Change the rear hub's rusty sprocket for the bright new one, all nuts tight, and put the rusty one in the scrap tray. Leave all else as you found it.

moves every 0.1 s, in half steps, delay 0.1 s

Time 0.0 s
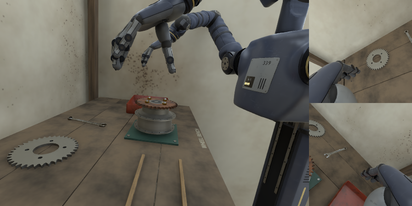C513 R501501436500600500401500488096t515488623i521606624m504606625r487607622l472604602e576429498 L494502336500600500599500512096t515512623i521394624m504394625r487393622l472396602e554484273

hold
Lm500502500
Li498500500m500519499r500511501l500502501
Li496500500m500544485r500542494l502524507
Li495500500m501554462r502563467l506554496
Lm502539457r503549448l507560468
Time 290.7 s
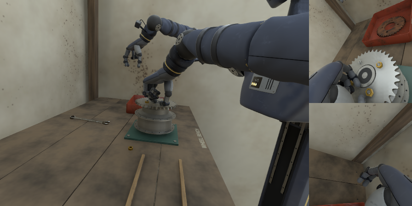C513 R470502459500600500414500551061t515509624i524584625m506585625r490540566l479539559e553454501 L504534379497600504567505426007t517469606i518437608m507456574r490460566l479461559e551494284

L505498497
L527500489
L548500485
L548500501
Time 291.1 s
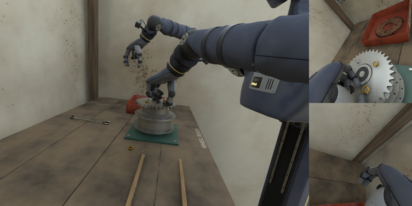C513 R470502459500600500414500551061t515509624i524584625m506585625r490540566l479539559e553454501 L510534377497600504568505426008t518469606i518436608m507456574r490460566l479461559e554494281

L533500520
L501502527i501506498
L464500519i501506499
L453500500i500501500
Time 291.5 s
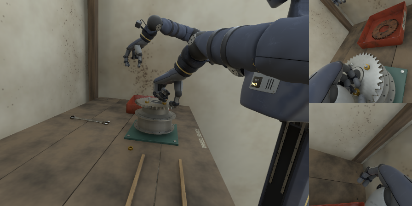C513 R470502459500600500414500551061t515509624i524584625m506585625r490540566l479539559e553454501 L510533381497600504568505426008t518470607i518437608m507456574r490460566l479461559e551494284

L464500481
L497500472
L535502482t497496498
L547500503t499499499e510496488
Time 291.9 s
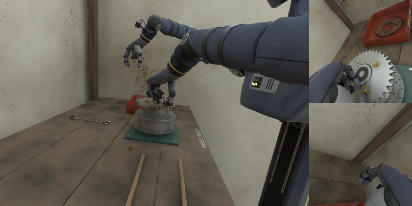C513 R470502459500600500414500551061t515509624i524584625m506585625r490540566l479539559e553454501 L510533377496600504568505427009t517469606i517434609m507456574r490460566l479461559e553495281

L536498519e494490508
L501502527
L462500518i501504498
L452500499i500501500
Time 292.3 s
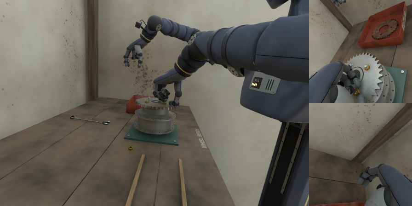C513 R470502459500600500414500551061t515509624i524584625m506585625r490540566l479539559e553454501 L510533381497600504567505426008t518470606i518437608m507456574r490460566l479461559e551494284

L465500479t500499500
L496500473t496497499
L532502483t497497499
L546500501t499499500
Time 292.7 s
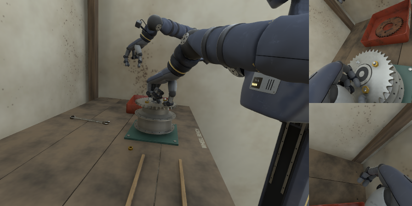C513 R470502459500600500414500551061t515509624i524584625m506585625r490540566l479539559e553454501 L509534377497600504568505426008t517469606i518437608m507456574r490460566l479461559e553494281

L536498519
L504502527t501500500i501505498
L462502518i501505498
L452500499i500501500
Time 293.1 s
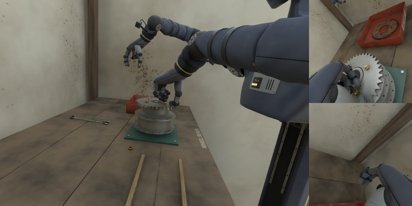C513 R470502459500600500414500551061t515509624i524584625m506585625r490540566l479539559e553454501 L509534381497600504567505426010t519472607i518438608m507456574r490460566l479461559e551495284

L464500481
L497500472t496496498i500499500e517496480
L535502482t497496498e520492475
L547500503t499499500
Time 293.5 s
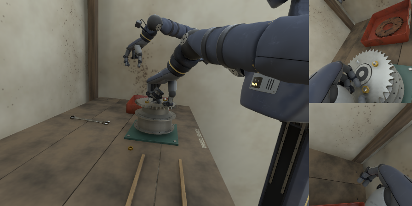C513 R470502459500600500414500551061t515509624i524584625m506585625r490540566l479539559e553454501 L509534377497600504568505426008t517469606i518436608m507456574r490460566l479461559e553494281

L536498519
L501500527t501501500i501505498
L462502518i501505499
L452502499i500501500
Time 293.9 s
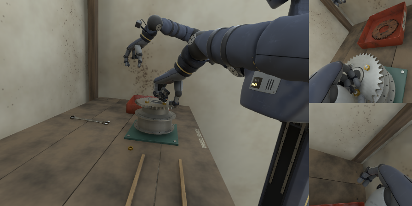C513 R470502459500600500414500551061t515509624i524584625m506585625r490540566l479539559e553454501 L510533381497600504567505426009t518470607i518437607m507456574r490460566l479461559e551494284

L465500479
L497500472t496496498
L534502481t496496498
L546500501t499499500
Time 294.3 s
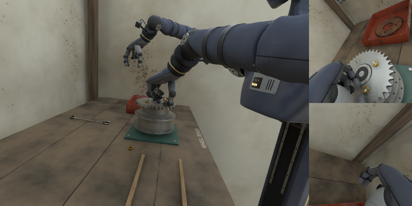C513 R470502459500600500414500551061t515509624i524584625m506585625r490540566l479539559e553454501 L509534377497600504568505426008t517469606i518436608m507456574r490460566l479461559e554494281

L536498519
L503500528i501505498
L464500519i501505498
L452500499i500501500e491496511
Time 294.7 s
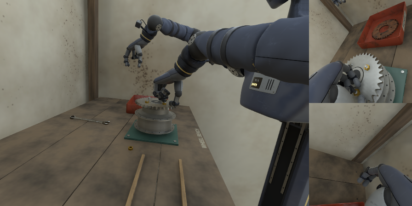C513 R470502459500600500414500551061t515509624i524584625m506585625r490540566l479539559e553454501 L510533381497600504568505426008t518470607i518437607m507456574r490460566l479461559e551495284

L465500479e505496494
L496502471e517498480
L534504481t497496498e520498475
L546500501t500499499
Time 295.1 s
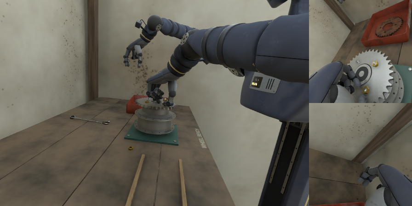C513 R470502459500600500414500551061t515509624i524584625m506585625r490540566l479539559e553454501 L510533377496600504568505427009t517469606i517434609m507456574r490460566l479461559e553494281

L536498519
L503500528i501505498
L464502519i501505498
L452502499i500501499
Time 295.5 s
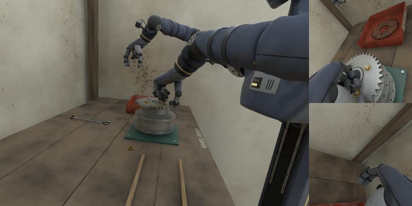C513 R470502459500600500414500551061t515509624i524584625m506585625r490540566l479539559e553454501 L510533381497600504567505426008t518470606i518437608m507456574r490460566l479461559e551494284

L460502480
L468500479
L481502492t494496498
hold
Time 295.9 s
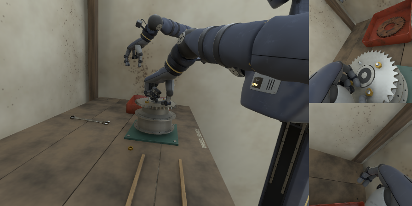C513 R470502459500600500414500551061t515509624i524584625m506585625r490540566l479539559e553454501 L504534378497600504568505426008t518469606i518437607m507456574r490460566l479461559e551494284

hold
hold
Lt501500500
hold
